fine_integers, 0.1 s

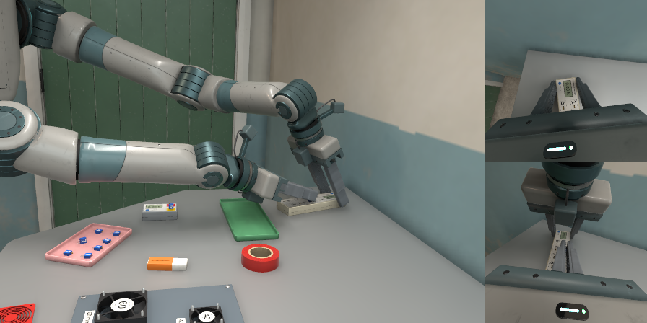R 807 323 39, 52 78 -34, 83 -56 1, 4. L 842 398 20, 28 41 -87, 83 -56 1, 50. Camera 1075 -509 332, -45 86 -25, 88 47 4
80676,32339,3935,-19467,-10441,-13675,385,84207,39823,2018,-24921,-13326,-6699,4954

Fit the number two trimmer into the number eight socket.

80141,32044,4971,-19447,-10432,-13725,0,84182,39814,2042,-24923,-13315,-6692,3934
